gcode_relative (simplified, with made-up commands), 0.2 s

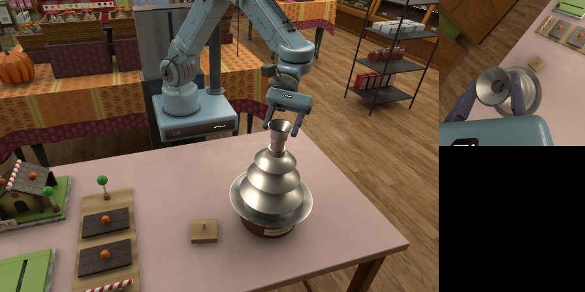R 653 111 310, 58 -58 -57, -71 -71 0, 56. Base. Camera 1188 -168 676, -78 23 -59, 29 96 0

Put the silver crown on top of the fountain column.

G91 G1 X-0.7 Y-0.5 Z-5.9 A0.0 B0.0 C0.0 S46.1
